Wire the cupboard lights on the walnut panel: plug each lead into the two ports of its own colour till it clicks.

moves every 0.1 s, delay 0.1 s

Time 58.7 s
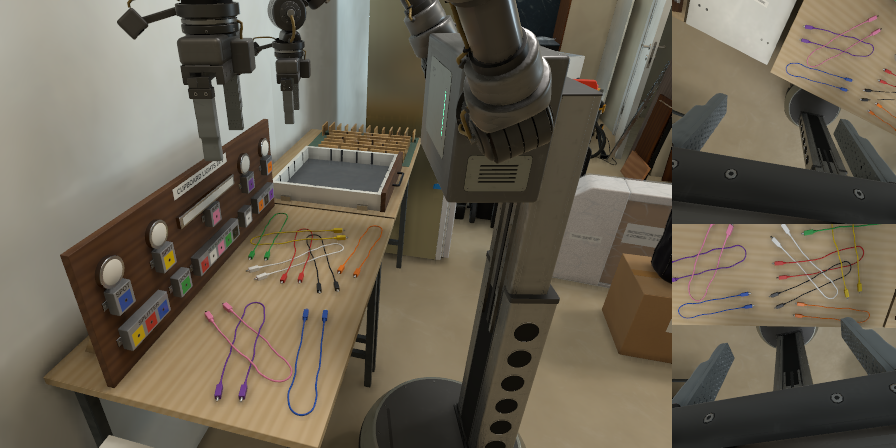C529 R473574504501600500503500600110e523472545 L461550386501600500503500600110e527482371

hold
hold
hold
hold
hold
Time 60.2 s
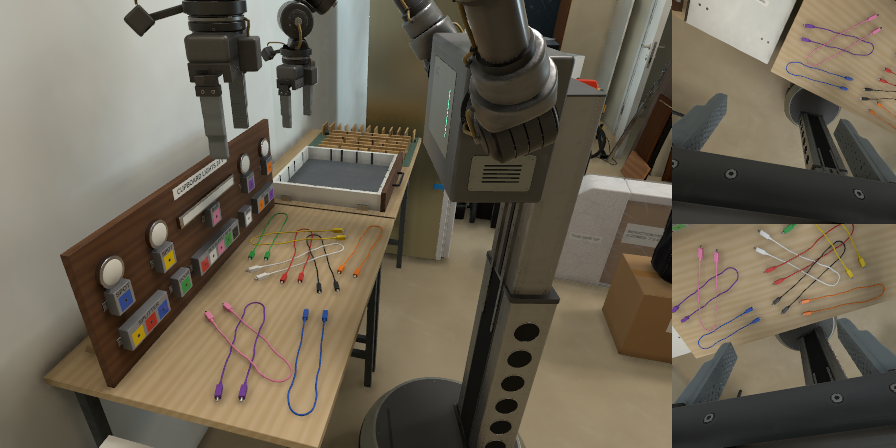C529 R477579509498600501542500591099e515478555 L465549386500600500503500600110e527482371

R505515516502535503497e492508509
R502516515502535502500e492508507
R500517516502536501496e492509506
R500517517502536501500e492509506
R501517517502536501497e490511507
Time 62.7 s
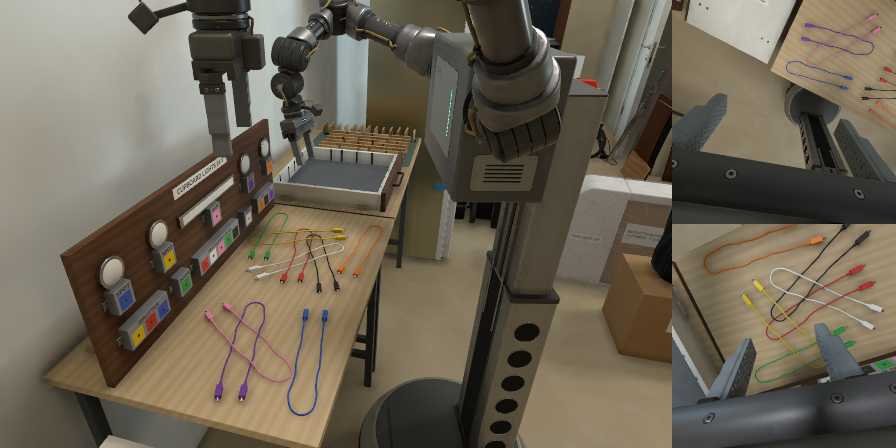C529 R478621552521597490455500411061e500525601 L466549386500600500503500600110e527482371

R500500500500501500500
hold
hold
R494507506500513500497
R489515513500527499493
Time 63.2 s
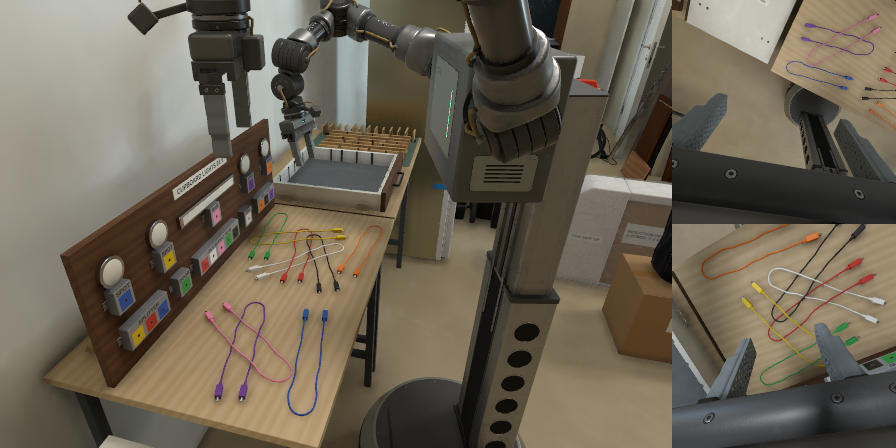C529 R478621553520597489452500412061e501526603 L466549385500600500503500600110e527482371

R490519518499535498500e512519523
R493518519498536499497e516519525
R496517518498536499500e519520527
R496515517498536499496e521520527
R496515517498535499500e521518524
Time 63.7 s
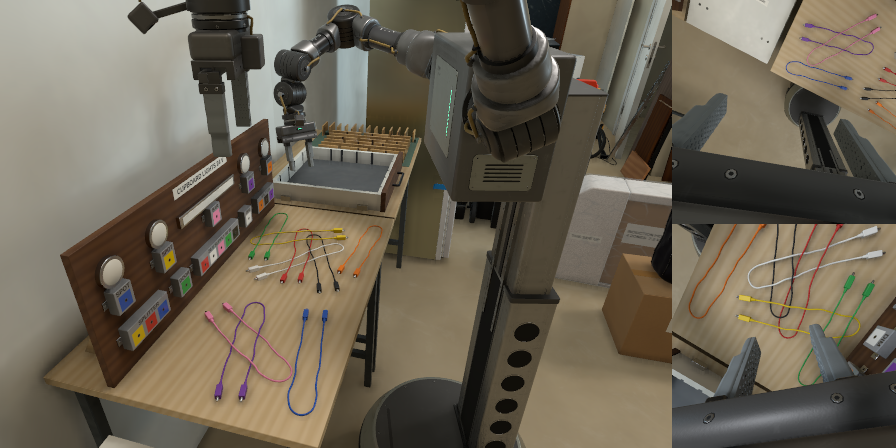C529 R474630562512596476410501457047e507536614 L466549386500600500503500600110e527482371

R496516517498535500497e522517523
R495517518498535500500e523517523
R495517518498535500496e522517520
R495516518498536501500e523516519
R495516518498535501497e521515516
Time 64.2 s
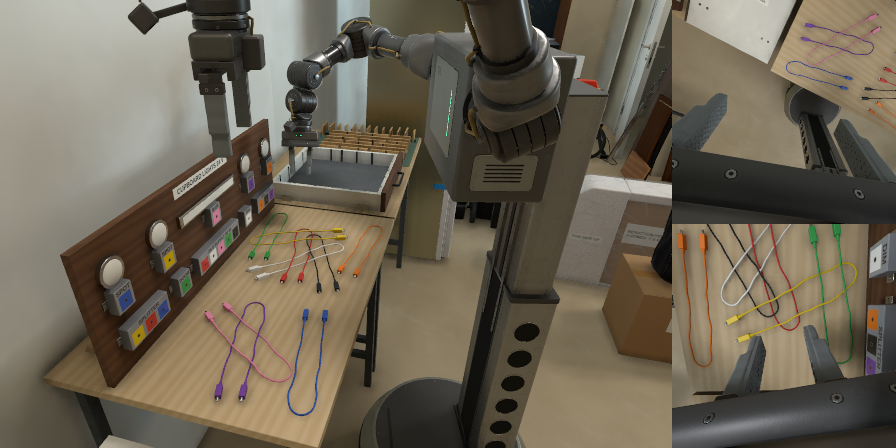C529 R472639571495595470402501518040e519545625 L466549386500600500503500600110e527482371

R494516518498536501500e519514514
R493515518498535501497e516512511
R493516518498535502500e514512509
R494517518498535502496e512512507
R494516518498535502500e509511505
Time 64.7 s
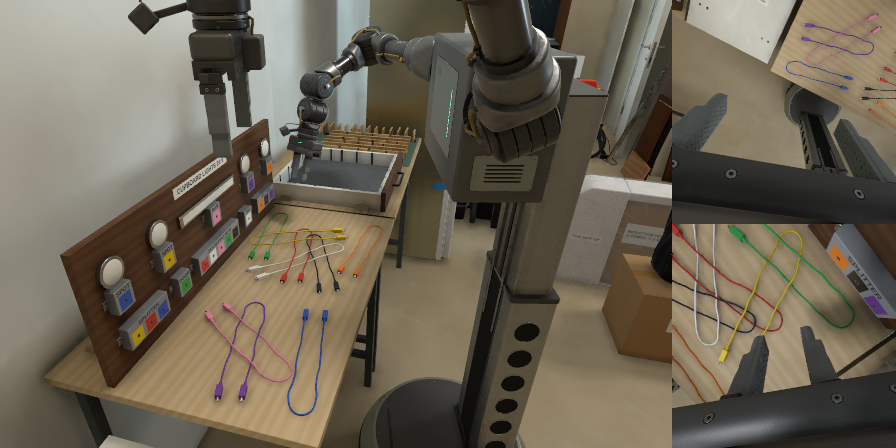C529 R469647580475594476432500573030e528552631 L466549386500600500503500600110e527482371

R493516518499536502497e504510503
R492516518500536503500e499511499
R492516518500535503496e495509497
R492516519500535502500
R491516519500535502497
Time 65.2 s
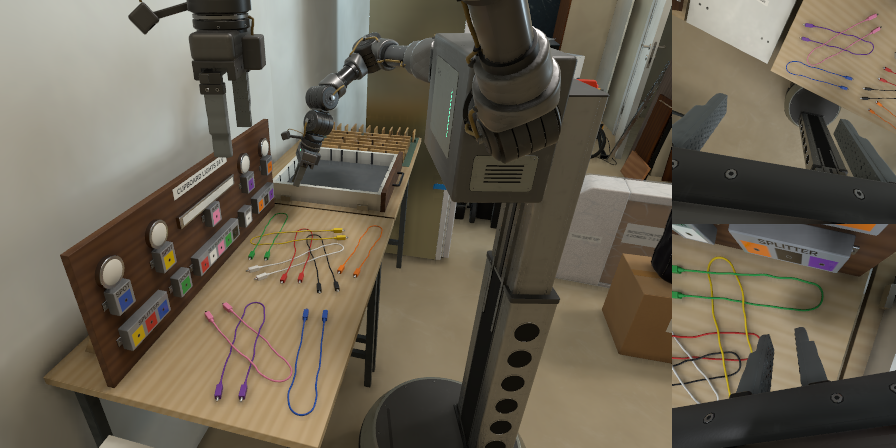C529 R465655590462592495488500599023e529557631 L466549386500600500503500600110e527482371

R491516519500535503500
R491517518500534503500
R491522516500529502500
R492527513501522501500e480514484
R493526509501513501500
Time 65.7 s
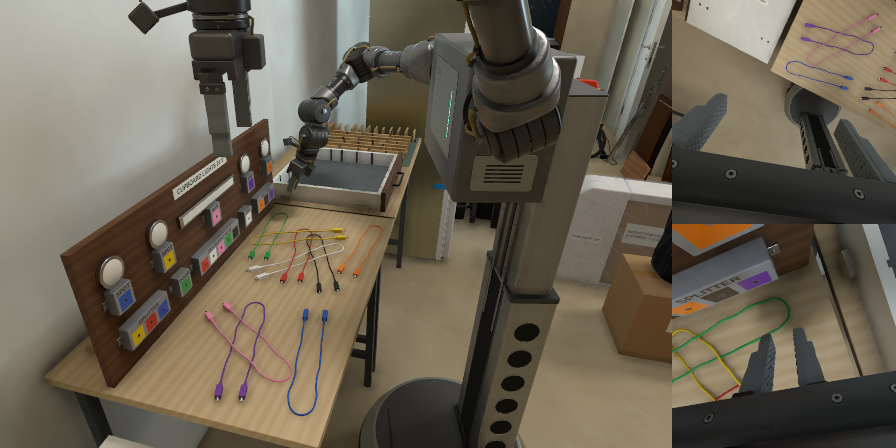C529 R461665599462591517543501590020e521564626 L466549386500600500503500600110e527482371

R495521505501506501497
R498512502500501500497
R500504500500500500497
R500500500500500500497
hold
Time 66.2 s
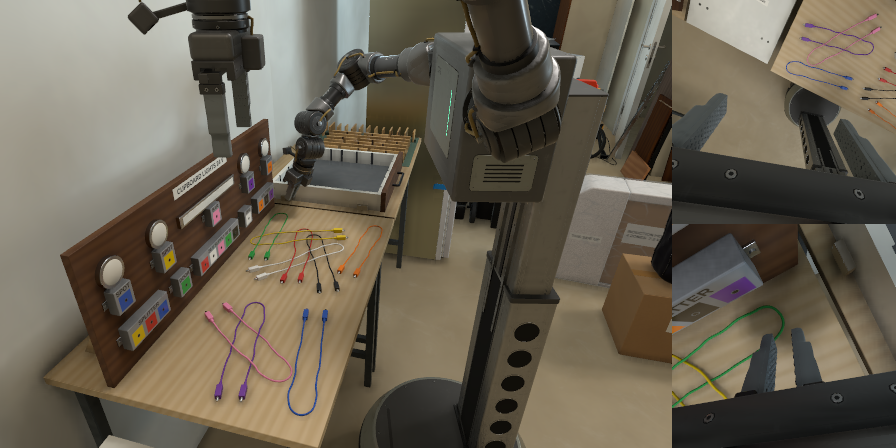C529 R459673601463591521551500586017e517569622 L466549386500600500503500600110e527482371

hold
hold
hold
hold
R498504502500498500500
R495510504500497500500
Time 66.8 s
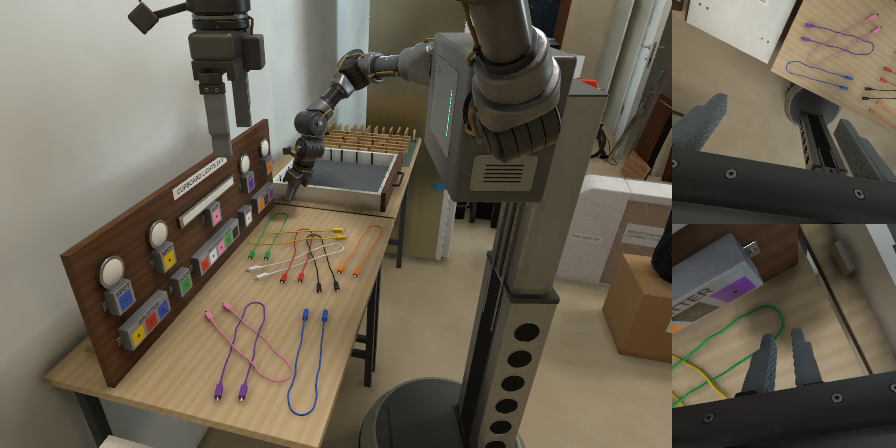C529 R459673601463591521551500586017e517569622 L466549386500600500503500600110e527482371

R492518507500497500500
R490522508500497500500
R490523507500497500500
R491521505
R493518503e493510491
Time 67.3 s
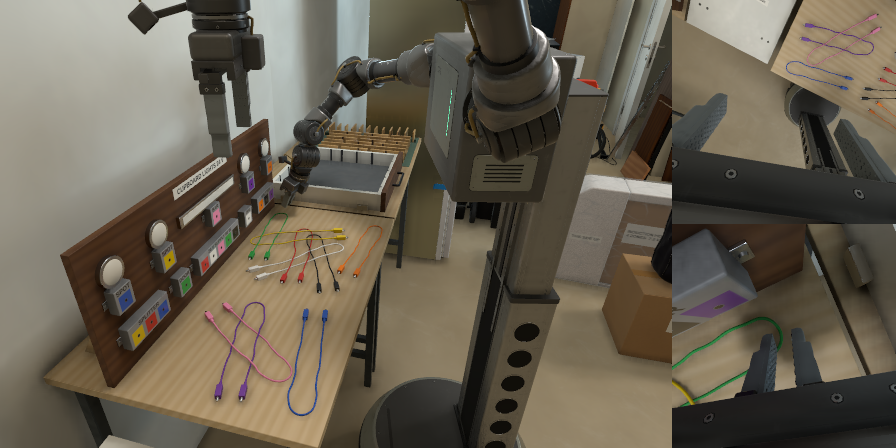C529 R454683605463591519546500589017e516574620 L466549386500600500503500600110e527482371

R494513502
R497508501
hold
hold
R500499500500500501483
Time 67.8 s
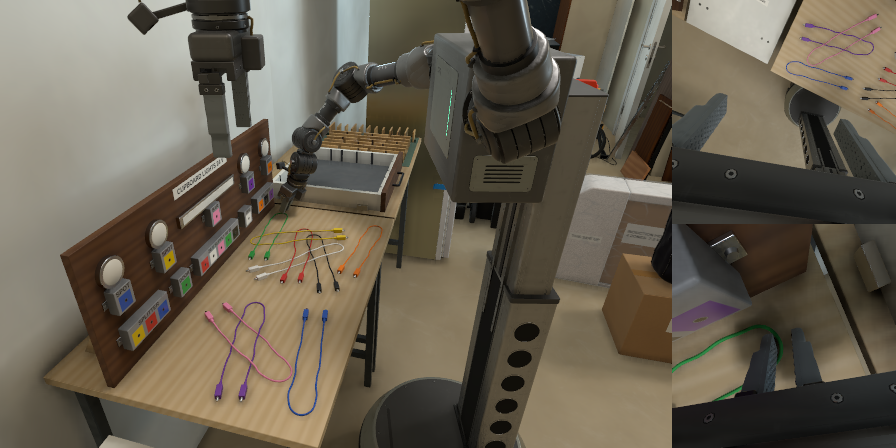C529 R452688605463591519546500589017e513578617 L466549386500600500503500600110e527482371

hold
R500500500500500500500
hold
hold
hold
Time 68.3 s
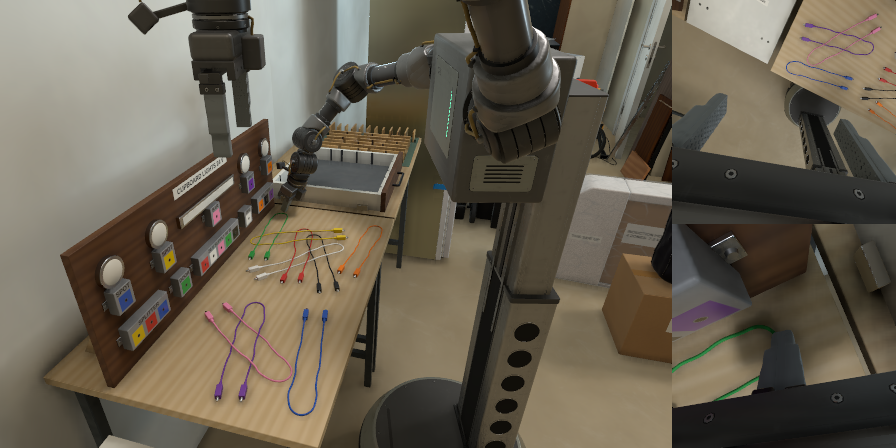C529 R452688605462591519546500589000e513578617 L466549386500600500503500600110e527482371

hold
hold
R500499500500500500518
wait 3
R501501499500500499500
R501503498499500497500
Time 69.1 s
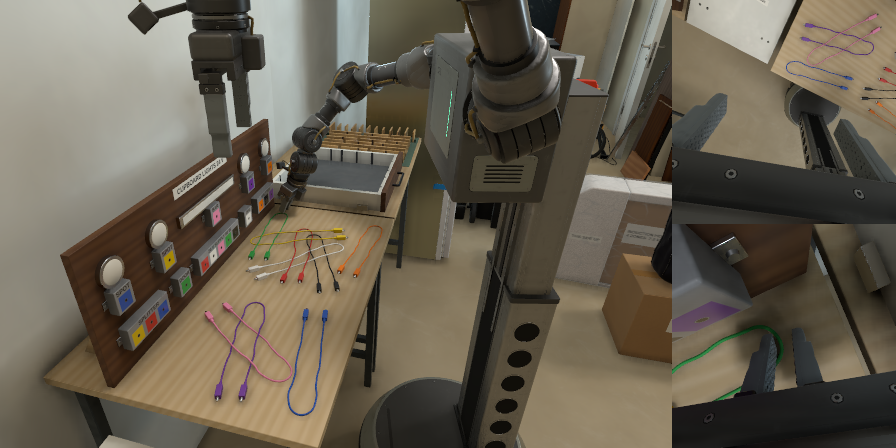C529 R452688605462591519546500589018e513577617 L466549386500600500503500600110e527482371

R501505496498500496500
R501505495498500496500
R501504496498500497500
R501502498499500498500
hold
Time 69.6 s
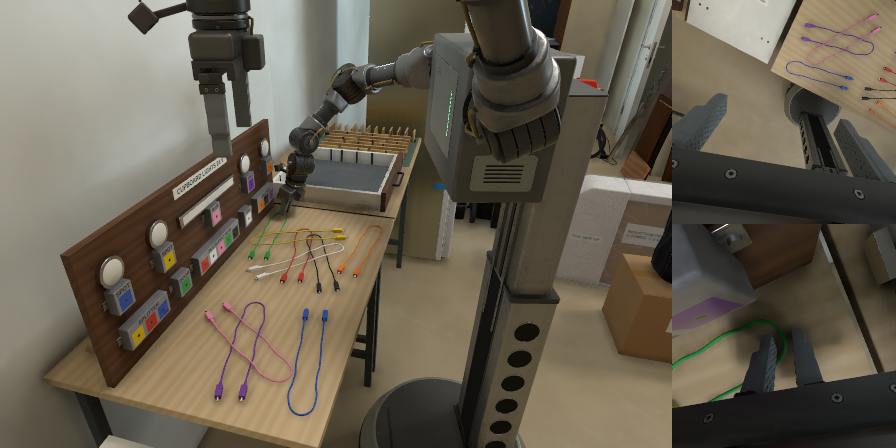C529 R453690603467593517546500589018e512578615 L466549386500600500503500600110e527482371

hold
R500499500500500500482
hold
hold
hold
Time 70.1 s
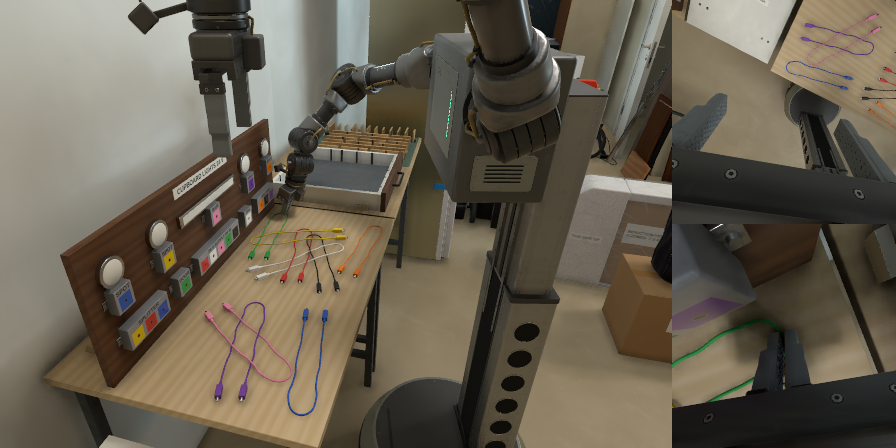C529 R453690603468593516546500589002e511578615 L466549386500600500503500600110e527482371

hold
hold
R503493499500499501500
R507485497501497502500
R511475496501495502500
R514469494501493502500e514479518
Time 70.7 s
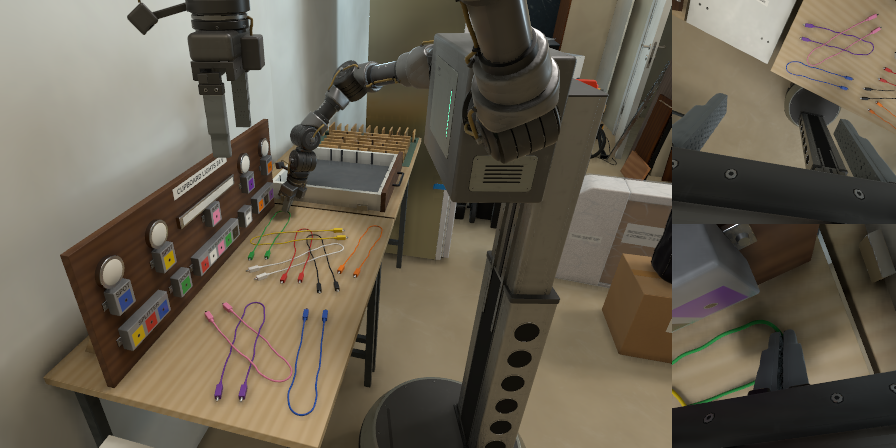C529 R455686603466593516543500590002e513576617 L466549386500600500503500600110e527482371

R515465493501491503500e517476520
R515464493501489503500e519476520
R514463493501486502500e523478521
R513463493500484502500e526480520
R512463493500482502500e527480519
